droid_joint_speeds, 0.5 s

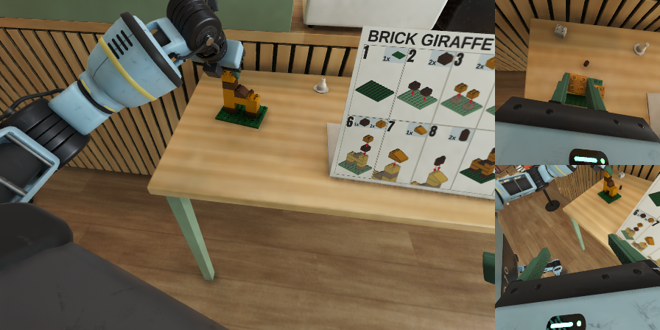R joints 87 38 -14 137 -82 90 9, 382 -114 275, 20 79 -57, 97 -25 -1, 110. L joints 97 39 -47 88 -139 82 38, 712 315 125, 64 7 -76, 11 -99 0, 31. Torso joints 319. Base. Camera 211 33 435, 59 27 -76, 42 -91 0

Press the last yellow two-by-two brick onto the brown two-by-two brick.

[0.00, 0.00, 0.00, 0.00, 0.00, 0.00, 0.00, 0.00, 0.05, -0.07, 0.00, -0.17, 0.10, 0.07, -0.08, 1.00, 0.000, 0.000, 0.000, 0.000]
